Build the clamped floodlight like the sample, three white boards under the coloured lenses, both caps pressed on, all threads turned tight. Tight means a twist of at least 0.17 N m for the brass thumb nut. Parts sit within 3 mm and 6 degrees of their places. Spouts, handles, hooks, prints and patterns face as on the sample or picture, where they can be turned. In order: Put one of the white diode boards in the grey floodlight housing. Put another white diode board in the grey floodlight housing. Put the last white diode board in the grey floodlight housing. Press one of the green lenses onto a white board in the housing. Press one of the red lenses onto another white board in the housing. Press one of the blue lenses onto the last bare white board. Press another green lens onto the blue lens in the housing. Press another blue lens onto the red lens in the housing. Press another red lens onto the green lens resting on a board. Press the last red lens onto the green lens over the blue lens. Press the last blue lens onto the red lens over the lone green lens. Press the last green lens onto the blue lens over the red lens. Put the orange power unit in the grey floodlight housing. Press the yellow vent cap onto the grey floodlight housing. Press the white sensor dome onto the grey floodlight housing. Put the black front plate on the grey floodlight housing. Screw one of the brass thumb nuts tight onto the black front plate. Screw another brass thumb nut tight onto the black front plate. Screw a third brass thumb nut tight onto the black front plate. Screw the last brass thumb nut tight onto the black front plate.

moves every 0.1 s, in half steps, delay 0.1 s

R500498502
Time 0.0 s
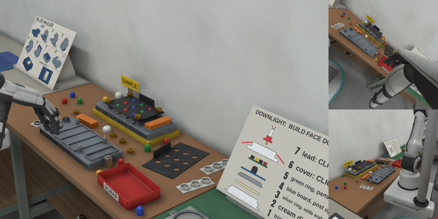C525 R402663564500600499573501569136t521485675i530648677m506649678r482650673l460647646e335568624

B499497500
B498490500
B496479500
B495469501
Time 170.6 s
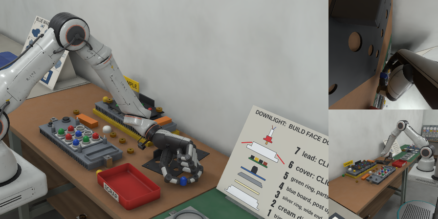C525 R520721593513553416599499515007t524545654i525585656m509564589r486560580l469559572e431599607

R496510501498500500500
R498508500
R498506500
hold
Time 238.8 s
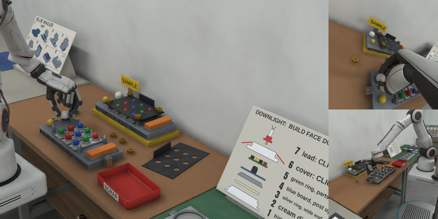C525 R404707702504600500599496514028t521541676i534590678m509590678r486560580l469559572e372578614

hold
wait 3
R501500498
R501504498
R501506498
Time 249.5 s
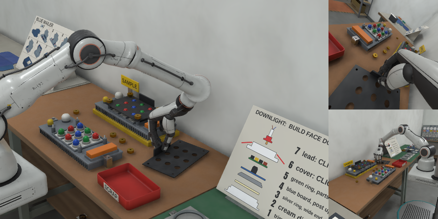C525 R502716649500600500422500563000t521556676i534577678m509578677r486558586l470557577e444609598

R478440510500528498500r499501496l500501497
R466444512500534498500
R455454517500538498500r499501497l500501497
R451464520500538500500
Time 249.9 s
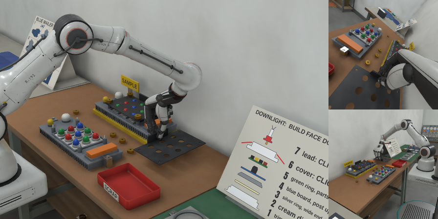C525 R496704652501600499438501579000t521556676i534577678m509578677r486558582l470558574e436597595

R451472520498536500500r500502498l500501498
R451478518500536498500
R449482519500536498500
R449484519500538500500
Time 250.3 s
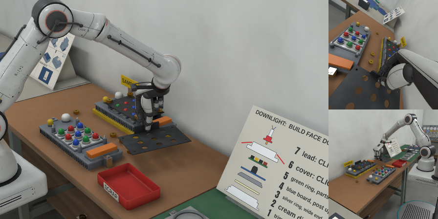C525 R485699656501600498463503593000t521556676i534577678m509578677r486560580l469559572e423584592

R451488520500536500500
R451490518500536498500
R449490519500538498500
R451492518500536498500
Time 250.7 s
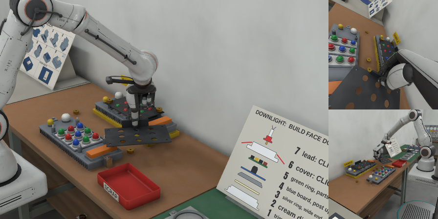C525 R475697660501600497491504600000t521556676i534577678m509578677r486560579l469559572e410576589

R451494520500536500500
R451494520498536500500
R451494518498536500500
R449496519500536500500
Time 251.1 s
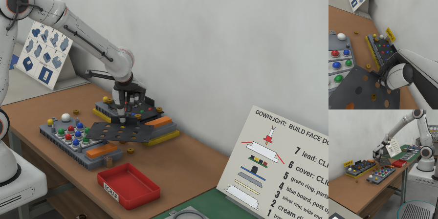C525 R464696665499600495520505598000t521556676i534577678m509578677r486560579l469559572e398571586

R453498518500534498500
R457498517498530499500
R460496514498526500500
R468496512498522500500
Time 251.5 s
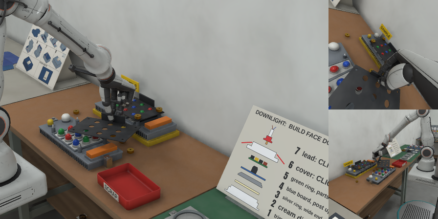C525 R454696669499600495544505590000t521556676i534577678m509578677r486560579l469559572e388568583

R474498511500520500500
R474498511500518500500
R473500509499516502500
R473500509499516502500
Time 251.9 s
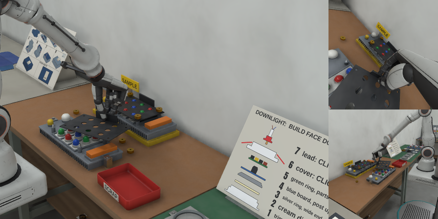C525 R448696671498600495556505583000t521556676i534577678m509578677r486560579l469559572e384567582

R473500509498518500500
R472500511500518500500
R474500511500516500500
R469506510498518500500
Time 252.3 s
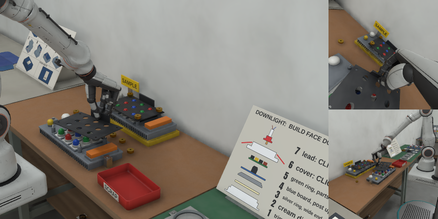C525 R442697674497600495566506575000t521556676i534577678m509578677r486560579l469559572e382567582

R466510512498522500500
R470514511500520500500
R483516506500512500500
R494516501500506502500
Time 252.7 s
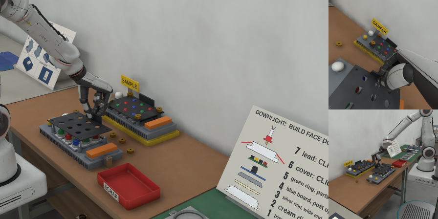C525 R436699677496600495576506565000t521556676i534577678m509578677r486560579l469559572e381567583

hold
hold
hold
R500498498
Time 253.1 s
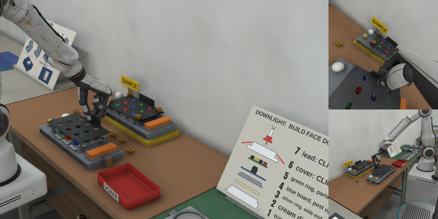C525 R435701677495600495577506563000t521556676i534577678m509578677r486560579l469559572e381567585

hold
R499500496502502500500
R499500496503504497500
R499502496505506497500
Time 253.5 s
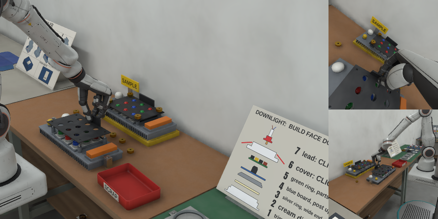C525 R435701677496600496578506563000t521556676i534577678m509578677r486560579l469559572e381567585

R499502496505506497500
R499506496
R500506498
R500510498
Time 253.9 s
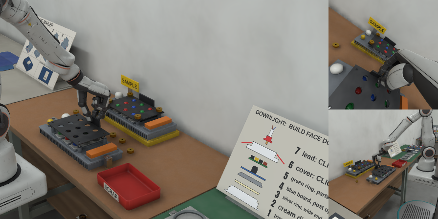C525 R435702677498600499580502560000t521556676i534577678m509578677r486560579l469559572e381567585

R500510498
R500510498
R500510498
R500510498
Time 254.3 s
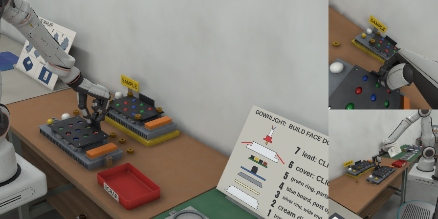C525 R435705677498600499580502560000t521556676i534577678m509578677r486560579l469559572e382568587

R500508498
R500504498
hold
hold
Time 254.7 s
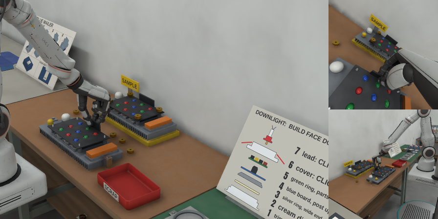C525 R435706677498600499580502560000t521556676i534577678m509578677r486560579l469559572e382568588

R500500498502500500500t502513496i498493498m500494498
Rt500501500i500499500m500499500
R501498498500500500500t500499500i500501500m500501500
Rt500499500i500502500m500502500
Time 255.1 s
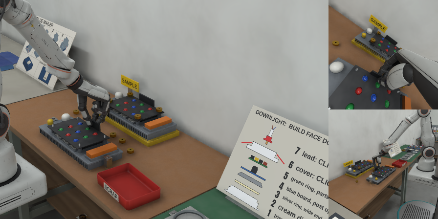C525 R435706677498600500580502561002t521554677i534577678m509578678r486560579l469559572e382568588

R500500498t500499499i500503499m500503499
R500498498t500498500i500503500m500503500
R500490498t500495500i500506500m500505500r500498503l500499502
R500476500r500497509l501497507
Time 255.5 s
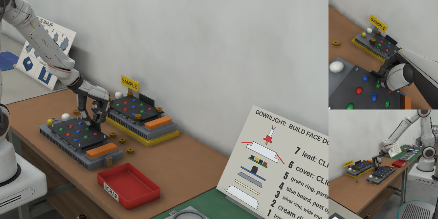C525 R435706677498600500580502560007t521552676i534580678m509582677r486560579l469559572e382568588

R497456511r500500507l501498505
R488446526t500498500i500502500m500502501r500499504l501498508
R473452556t500493500i500507500m500507501r500500503
R460470582500498498500t500492500i500508500m500508500l501499506
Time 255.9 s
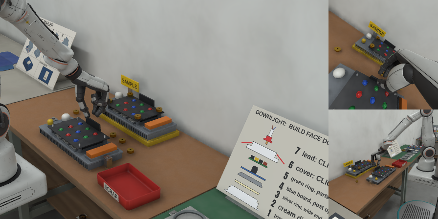C525 R433697681498600500580501560016t521548677i534585678m509586678r486558587l469556580e380567584

R455486595m500506500r500500503l501500503
R455494595r500500503
R456500597r500500503l500500501
R456504597502498500500r500500503
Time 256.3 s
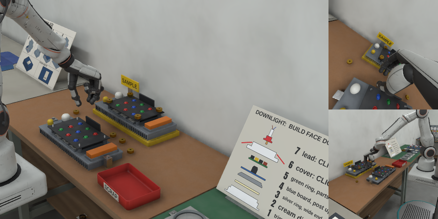C525 R424694702499600499579501561030t521541677i534593678m509593678r486558591l470556584e380570595

R455508595
R455514595503498497500
R458528590
R462540581
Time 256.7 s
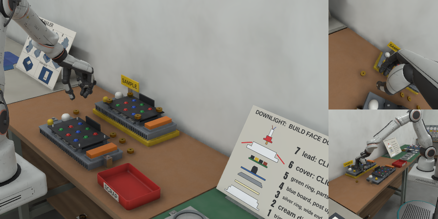C525 R414697724501600499579500562031t521540677i534593678m509593678r486558593l470555585e379577611

R472550562
R483556539504500499500
R494544516
R499526502
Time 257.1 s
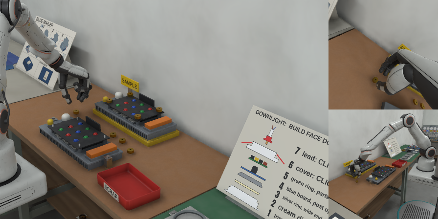C525 R408708736501600499579500562031t521540677i534593678m509593678r486558593l470555585e378586626

R501510498
hold
hold
hold
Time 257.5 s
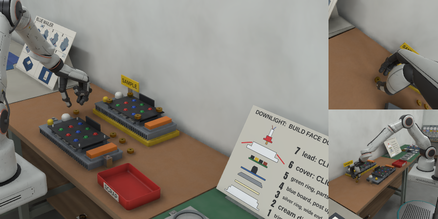C525 R408711737501600500579499562031t521540677i534593678m509593678r486558593l470555585e378588628

hold
hold
R503496495
hold
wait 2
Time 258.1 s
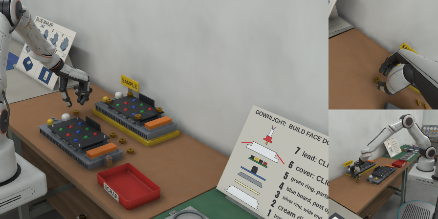C525 R408711736501600501579499562031t521540677i534593678m509593678r486558593l470555585e378588627

R500510498
R500522498
R501530498
R501530498
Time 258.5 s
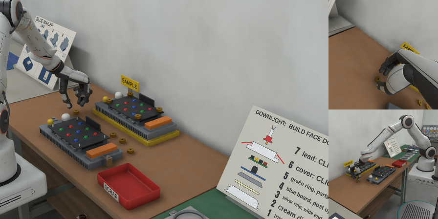C525 R408713736501600500579499562031t521540677i534593678m509593678r486558593l470555585e378589629

R500528498
R500520498t500503500i500497500m500497500
R500510498t500505500i500495500m500495500
R499506496i500495500m500495500
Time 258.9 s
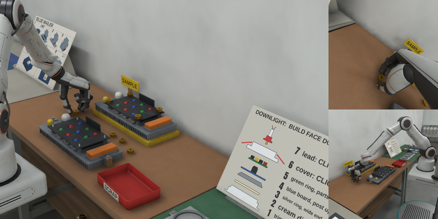C525 R408720737501600500579499562030t521541677i534592678m509592678r486558593l470555585e378592632

Rt500504500i500495500m500495500
Rt500504500i500495500m500495500
Rt500504500i500495500m500495500
Rt500501500i500499500m500499500
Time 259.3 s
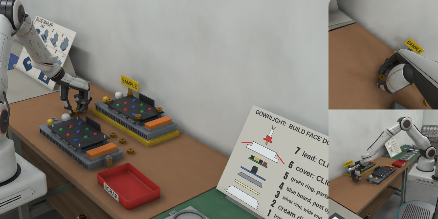C525 R408720736501600501579499562020t521545677i534586678m509586678r486558593l470555585e378592632

R501502498t501506498i499498499m500498498r500500499l501500499
Rt501511496i499496498m500496497r500500496l501501496
Rt502514496i499495498m499495497
Ri499495498r500500496l501501496
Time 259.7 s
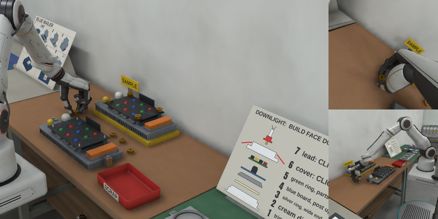C525 R408720736501600500579499562018t521545676i534585678m509585677r486558592l470556583e378592632

Rt501512497i499494498m500495498r500500496l501501496
Rr500500496
R500498498r499501496l500501497
R500490498r499501496l500500497
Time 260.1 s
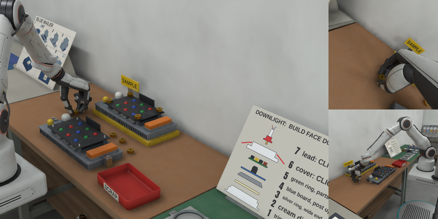C525 R408720736501600500579499562016t521547676i534585678m509585677r486558587l470557578e378592632

R499478496
R498458490r500501496l500501497
R497440480500504500500
R492430459500506500500
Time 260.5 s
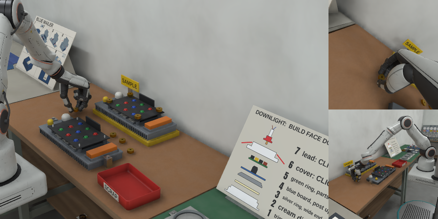C525 R408716736501600501579499562016t522547676i534585678m509585677r486558583l470558575e378590629

R486434435500506500500r500502498l500501498
R484446417500506500500
R482460410498508500500
R480472402498508500500
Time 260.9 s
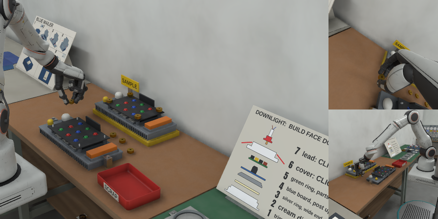C525 R406703723502600502581498558016t522547676i534585678m509585677r486560580l469559572e376579616

R480480400498508500500
R481486398496508501500
R479490398496508501500
R479496398498508500500
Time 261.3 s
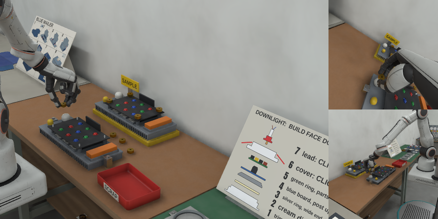C525 R401698702502600502585498553016t522547676i534585678m509585677r486561579l469559572e374571599

R480500402498508500500
R484510415496506501500
R488518435496504501500
R494522460
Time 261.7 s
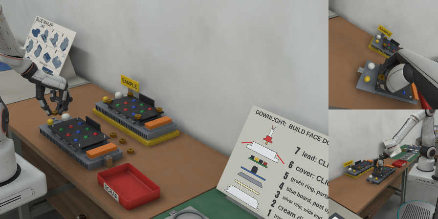C525 R397698682502600502588497548016t522547676i534585678m509585677r486561579l469559572e373567584

R498520482
Rt499512497r499501500
hold
hold
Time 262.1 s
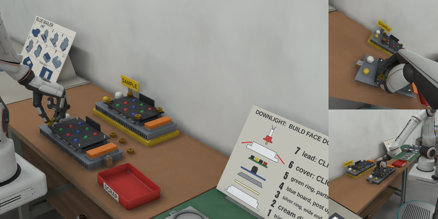C525 R396702676502600501588498547016t522547676i534585678m509585677r486561579l469559572e373567583

R501500498
hold
R501502498
R500506498
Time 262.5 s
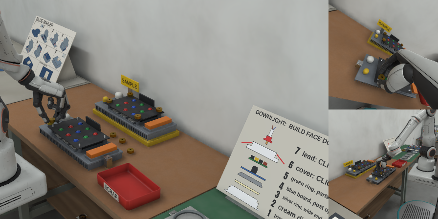C525 R396702676502600501588498547016t521547676i534585678m509585677r485561579l469559572e373567583

R500508498
R500508498
R501506498
R501506498
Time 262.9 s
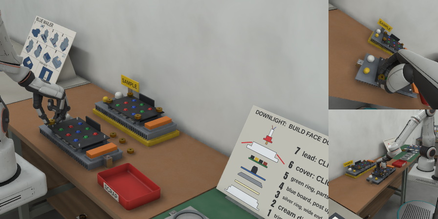C525 R396704676502600500588498548016t521547676i534585678m509585677r485561579l469559572e372567584

R501508498
R501510498
R500510498
R500506498
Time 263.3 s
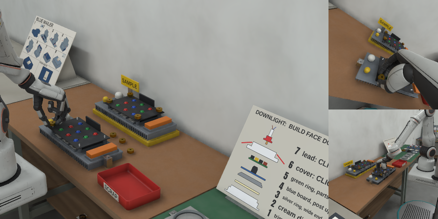C525 R396706676502600500588498548016t521547676i534585678m509585677r485561579l469559572e372567586

R501498498
hold
hold
hold
hold
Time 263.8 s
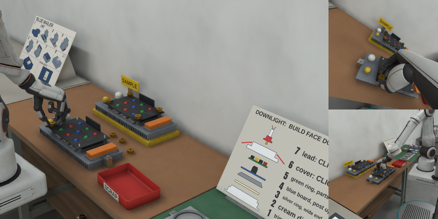C525 R396706677502600501588498548016t521547676i534585678m509585678r485561579l469559572e372567586

hold
Rt501509498i499495499m499495499
R501498498t500504499i499498499m500498499
Rt500499500i500501500m500501500
R501498498t500499500
R506498499500500502500t500498500i500502500m500502500
R509498504
R506498515500502502500
R502498526
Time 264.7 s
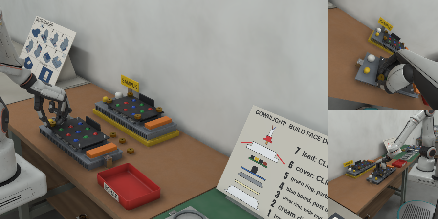C525 R397706677501600501588499547023t521543677i534587678m509588678r485561580l469559572e373567586

R508498531t501504499
R509498527t501506499
R480498509500500500500t501508498r501500500l499500500
R450496488t500507498
